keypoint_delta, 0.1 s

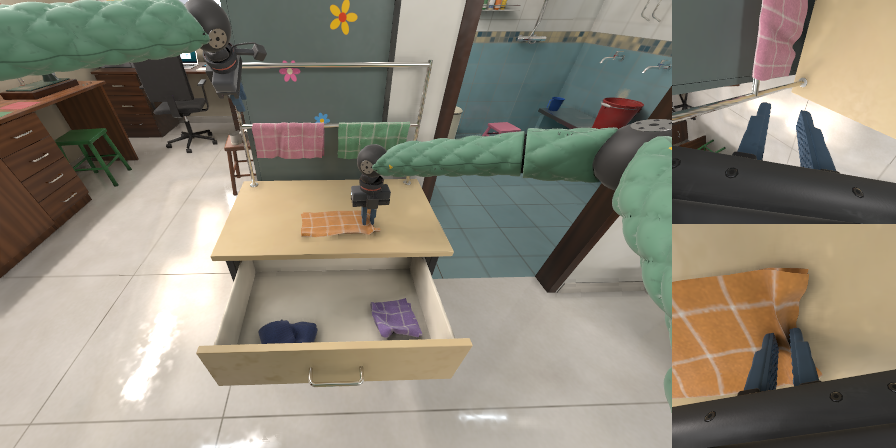R 103 548 682, 1 100 0, 100 -1 9, 14. L -255 213 775, -2 83 56, 2 56 -83, 28. Base. Head 0 39. Camera 1362, 0 64 77, 100 0 0

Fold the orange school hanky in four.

R499503500505501500496501500 L500500500 B500500500
